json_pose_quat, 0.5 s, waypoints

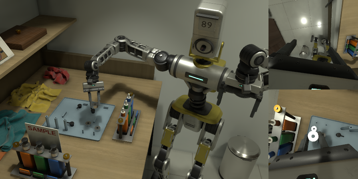R 378 -447 167, 29 31 -91, 73 -68 0, 32. L 369 236 443, 0 0 -100, 0 -100 0, 110. Base. Camera 1176 293 977, -71 -44 -55, -54 84 4
{"right": {"position": [0.378, -0.447, 0.167], "rotation": [0.086, -0.895, -0.389, -0.198], "gripper": 0.032}, "left": {"position": [0.369, 0.236, 0.443], "rotation": [0.000, 1.000, 0.000, 0.000], "gripper": 0.110}, "base": [0.000, 0.000, 0.000]}

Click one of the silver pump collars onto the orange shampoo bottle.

{"right": {"position": [0.327, -0.333, 0.213], "rotation": [0.157, -0.679, -0.701, -0.151], "gripper": 0.026}}
